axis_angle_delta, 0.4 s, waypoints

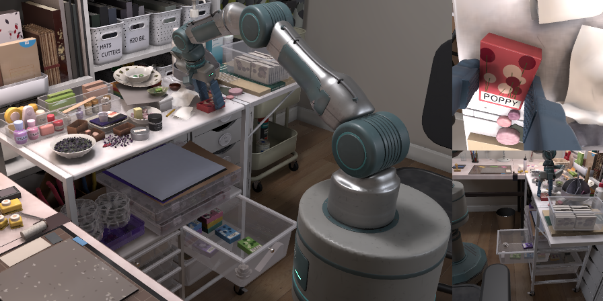R 382 -664 506, -22 -24 -95, 71 -70 1, 53. Camera 394 1039 1185, -4 -89 -45, -100 4 2

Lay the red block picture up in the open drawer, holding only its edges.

position: -0.1 0.2 0.4; rotation: 0.71 0.70 0.00 0.1; gripper: 4.3
